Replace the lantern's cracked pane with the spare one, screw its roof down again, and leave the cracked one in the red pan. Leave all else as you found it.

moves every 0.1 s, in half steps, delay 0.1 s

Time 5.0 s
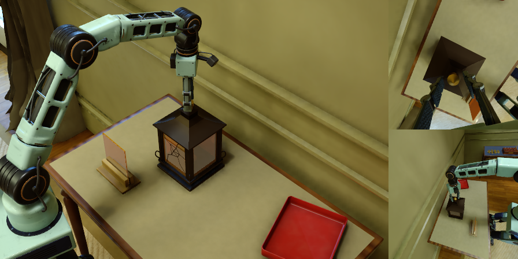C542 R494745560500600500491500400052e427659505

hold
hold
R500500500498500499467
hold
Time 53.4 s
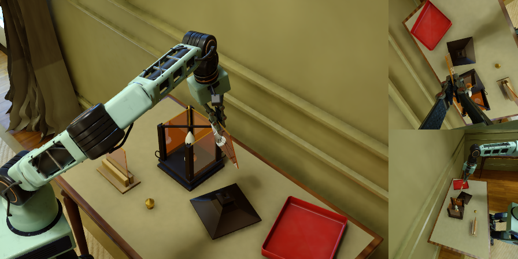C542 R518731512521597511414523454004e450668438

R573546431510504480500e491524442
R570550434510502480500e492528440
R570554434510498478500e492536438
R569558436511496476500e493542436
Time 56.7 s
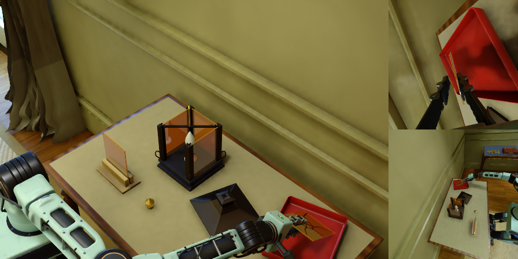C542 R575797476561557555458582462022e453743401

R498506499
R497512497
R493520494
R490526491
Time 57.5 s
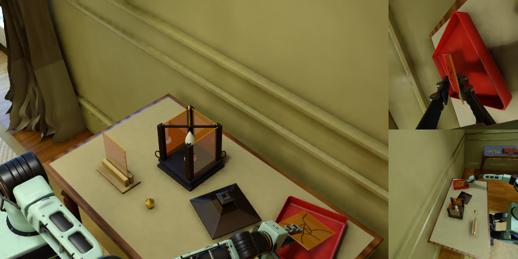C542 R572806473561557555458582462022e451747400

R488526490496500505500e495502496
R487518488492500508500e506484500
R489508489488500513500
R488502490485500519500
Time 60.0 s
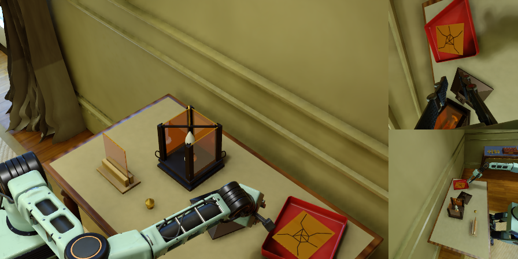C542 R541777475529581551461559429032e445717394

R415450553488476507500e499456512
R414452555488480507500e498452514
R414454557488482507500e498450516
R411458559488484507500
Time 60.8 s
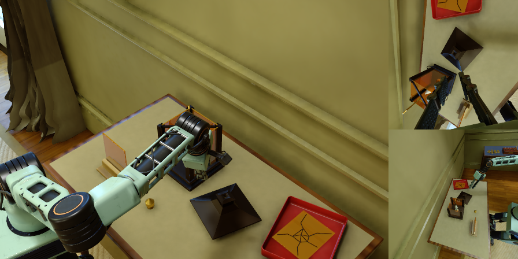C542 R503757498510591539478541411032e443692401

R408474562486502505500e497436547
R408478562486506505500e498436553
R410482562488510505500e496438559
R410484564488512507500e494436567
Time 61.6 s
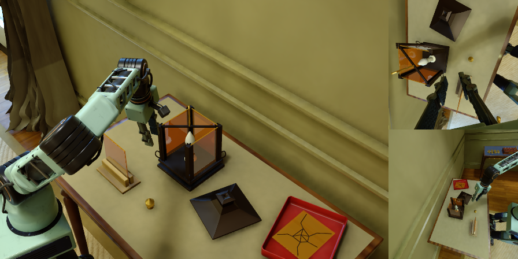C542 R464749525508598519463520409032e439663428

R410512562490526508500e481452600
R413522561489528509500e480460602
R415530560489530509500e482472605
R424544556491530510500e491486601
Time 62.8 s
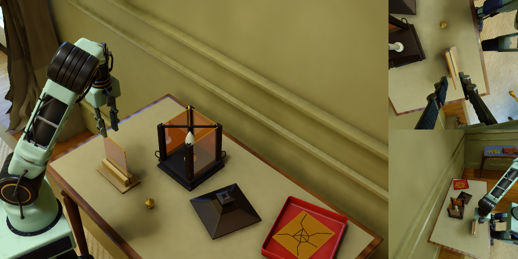C542 R429764549500600500427500432032e435652472

R504508501
R506520502
R505536504
R505548504500502500500e525518523
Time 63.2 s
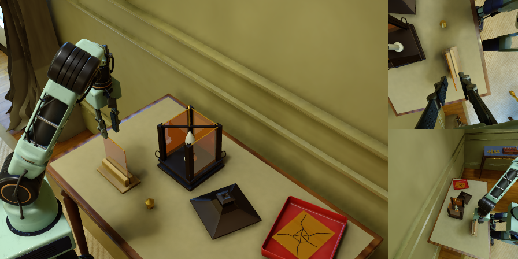C542 R430766549500600501427500432032e435653472

R506552502
R504550499
R502540501500500500500
R499530502
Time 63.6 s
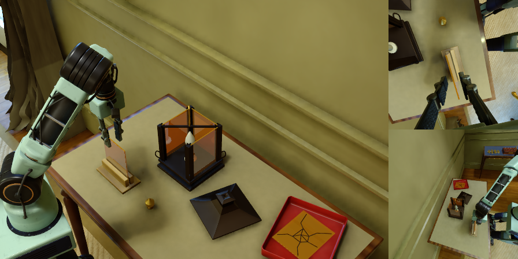C542 R431777549500600500426500433032e440657478

R502518501
R500510500
hold
hold
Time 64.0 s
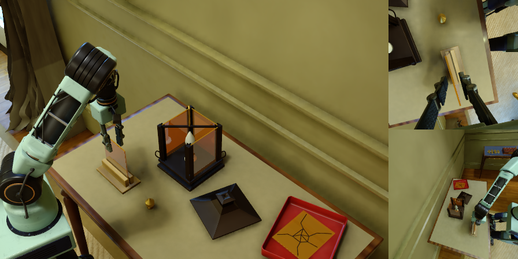C542 R431781550500600500426500433032e442658481

hold
R500500500500500500468
hold
hold
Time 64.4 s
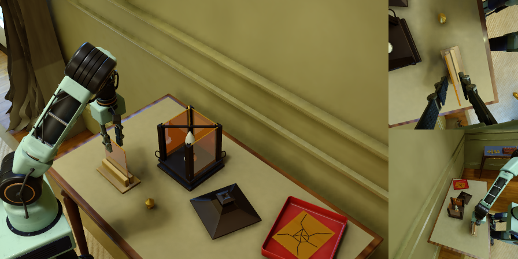C542 R431781550500600500426500433027e442658481

hold
hold
hold
hold
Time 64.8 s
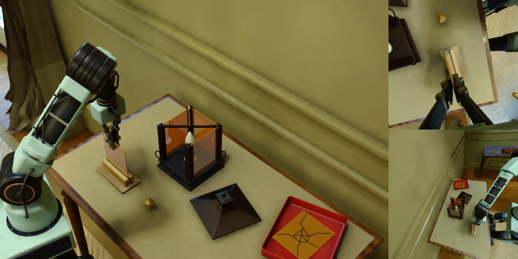C542 R431781550499600500426499433004e442658481

hold
R502494501
R502486501
R500470500e492490483
R500456500501502498500e486484475
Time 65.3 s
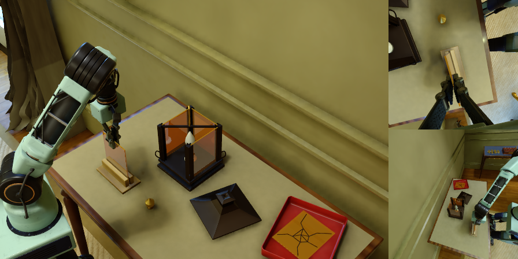C542 R431778550499600500426499433004e441657479

R506436500501508498500e474478472
R514424502499514498500e467474470
R527414501497522497500
R535410499495526496500
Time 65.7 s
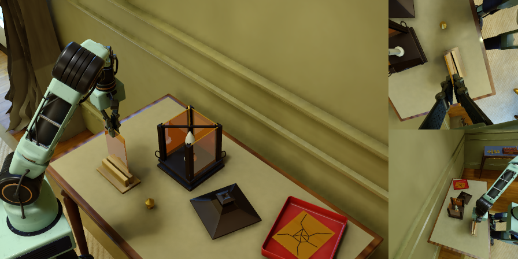C542 R433765550501600499421500438004e437654474

R546408500495524496500e470482481
R552408500495522496500e483490487
R560414500494516498500
R566420500497508497500
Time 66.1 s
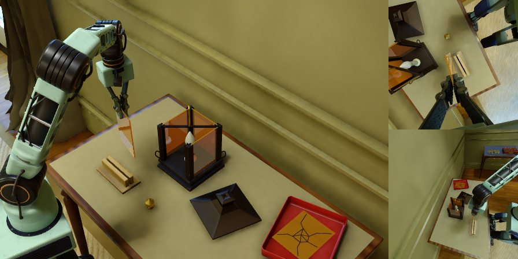C542 R445743550502600495411500454004e430649470

R573426499497498497500
R577432498495490496500e528514506
R585446501495482496500e541524509
R591464502497478497500e542528512
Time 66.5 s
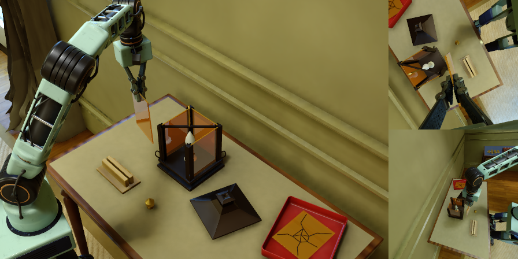C542 R459729550504600492413500450004e433651470

R585486501499474498500e543528510
R574506502499472498500e540528507
R551518502499478498500
R529520502501486498500
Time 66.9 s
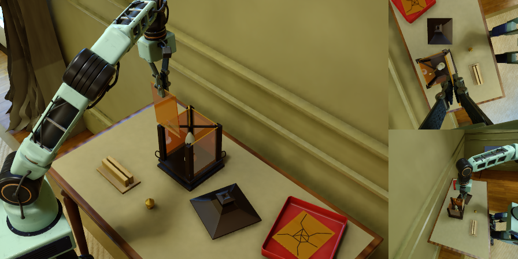C542 R476727550507599492425499434004e442657473

R513512499501492498500
hold
R500498500
hold
hold
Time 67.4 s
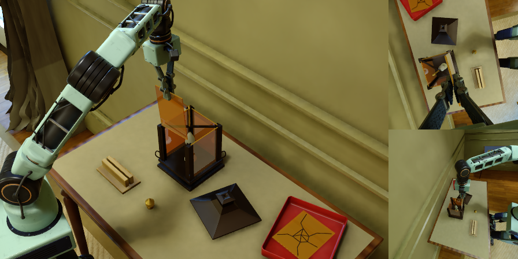C542 R479730550508599492428500431004e444659473

hold
R499502502
R499506502
R499508502
R499508502
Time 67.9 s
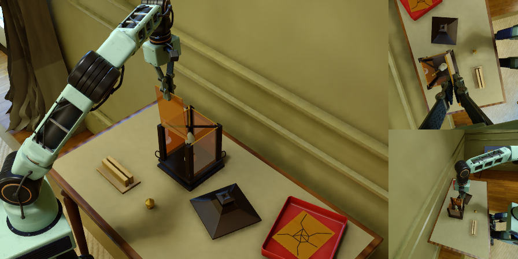C542 R479731551508599492428500431004e445659473

R499510502
R500510500
R498510499
R495508503
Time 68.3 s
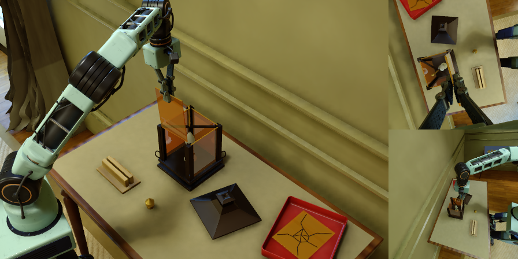C542 R479733551508599492428500431004e445660473

R497506503502500501500
R498506501
R500506500503500503500
R502506499505500505500
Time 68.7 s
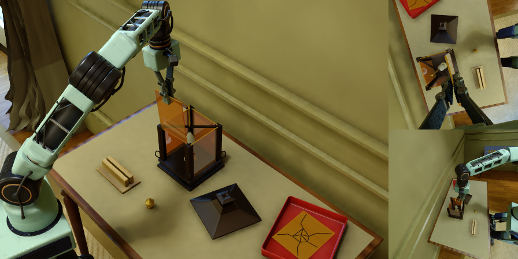C542 R479735551508599493428500431004e445660473

R503506497505500505500
R503506497505500504500
R501504498505500504500
hold
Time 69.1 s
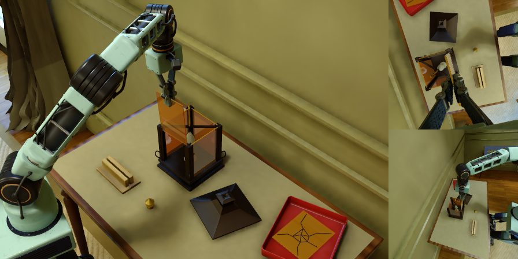C542 R479736550505600495428501431004e446660471

R498500501
hold
hold
R500504500503500503500e510508492
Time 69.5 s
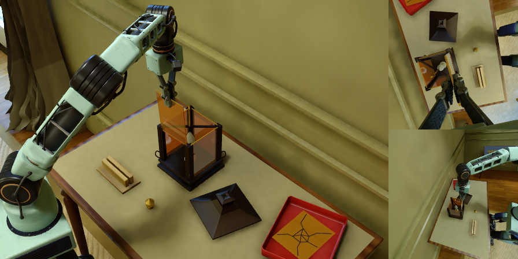C542 R480737550505600496428501431004e446660471

R502510499505500505500
R505524495506500508500
R505536495508500508500
R503550497507500506500
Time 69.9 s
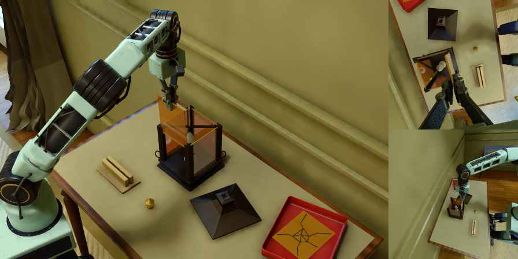C542 R481740549502600498428500431004e448662469

R501560498e524520490
R499568502503500503500
R499570502
R497572503501500502500
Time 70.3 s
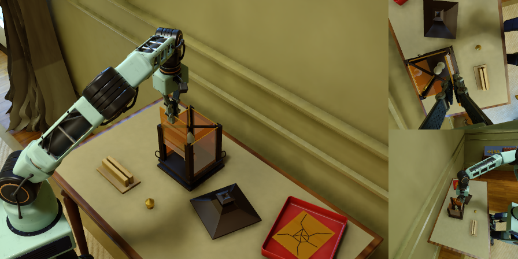C542 R481756548499600501428500431004e454667467

R495570503e521524506
R495562503e522524504
R495552503e518520503
R495538505e511516505
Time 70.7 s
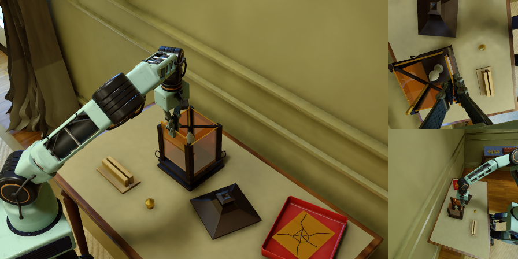C542 R481768548499600500428500431004e457670468

R495526505e507510504
R495514505
R496508505
hold
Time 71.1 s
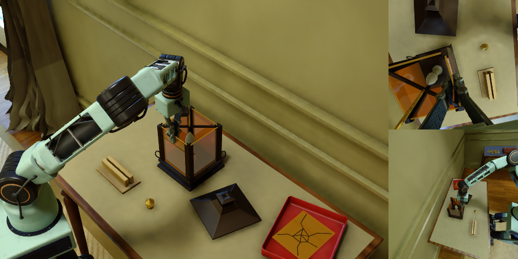C542 R481773548499600501428500431004e459673469

hold
R500498500
hold
hold
hold
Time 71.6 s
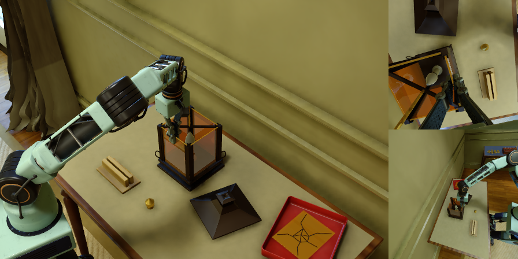C542 R481774548499600501428500431004e459673469

R499500502500500500514
hold
hold
hold
R501500498500500500510
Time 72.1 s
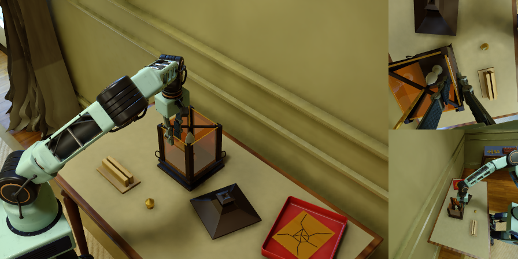C542 R481774548499600501428500431020e459673469

R498492501
R497480503500500500540
R498462501501496498540
R499448498501490498500
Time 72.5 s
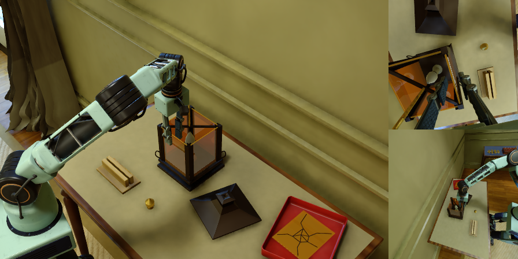C542 R481772549499600501428500431036e458672469

R500444492499482498500e488484484
R503448490499474498500
R505456483499468496500
R504460476500464494500
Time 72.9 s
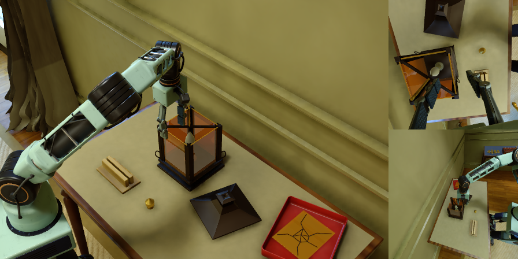C542 R481759547501600501440501420070e454667465

R505466468500462492500
R508474463501462490500e485488456
R511482460501464490500e487492451
R512490458501466490500e485494450
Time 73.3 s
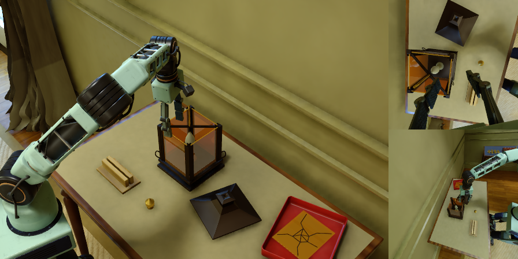C542 R483752540508600503465505407070e451664455

R512496456501466488500e482494445
R511502453503466488500
R513510452504466487500
R516518450504466485500
